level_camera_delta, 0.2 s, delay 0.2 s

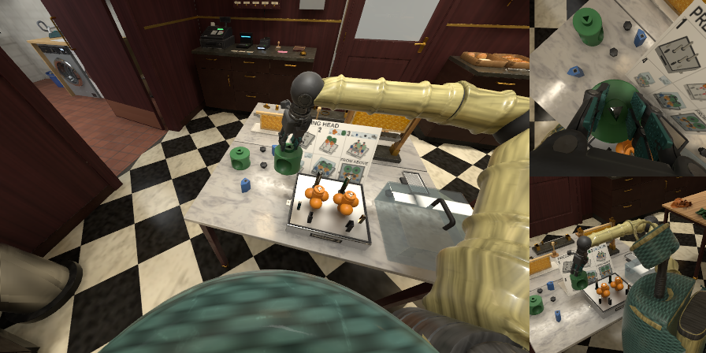R 91 404 556, -9 95 30, 97 2 23, 38. Base. Camera 699, 0 73 68, 100 0 0

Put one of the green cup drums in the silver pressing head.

R607484480499541497490 B500500500
